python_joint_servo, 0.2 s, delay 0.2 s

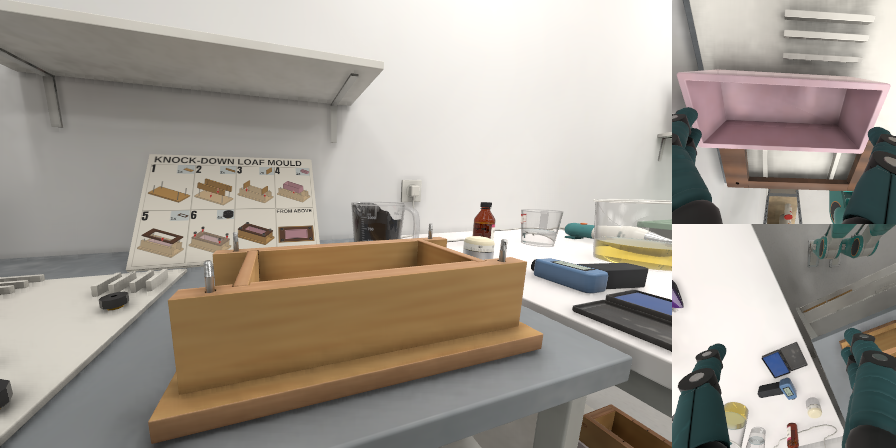R joints -19 109 70 116 -59 108 133, 317 -369 257, 0 -1 -100, 1 100 -1, 126, tips 0 -75 146, 12 74 147, -12 74 147. L joints 90 119 -88 87 -69 78 -82, 339 641 102, 0 0 -100, 37 -93 0, 126, tips 0 96 131, 12 -93 134, -12 -94 133. Torso joints 437. Base. Head 7 9. Camera 196 11 173, 98 11 -15, 12 -99 0
right.servo_j([-0.330, 1.906, 1.222, 2.025, -1.038, 1.885, 2.329])
right.gripper.move(0.126)
right.move_thumb(0.000, -0.075, 0.146)
right.move_index(0.012, 0.074, 0.147)
right.move_middle(-0.012, 0.074, 0.147)
left.servo_j([1.576, 2.081, -1.529, 1.518, -1.203, 1.369, -1.431])
left.gripper.move(0.126)
left.move_thumb(0.000, 0.096, 0.131)
left.move_index(0.012, -0.093, 0.134)
left.move_middle(-0.012, -0.094, 0.133)
torso.move(0.437)
base.move(0.000, 0.000, 0.000)
head.move(0.116, 0.150)

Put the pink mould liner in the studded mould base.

left.servo_j([1.507, 2.048, -1.602, 1.537, -1.183, 1.218, -1.435])
left.move_thumb(0.000, 0.091, 0.135)
left.move_index(0.012, -0.089, 0.137)
left.move_middle(-0.012, -0.091, 0.136)
head.move(0.114, 0.150)
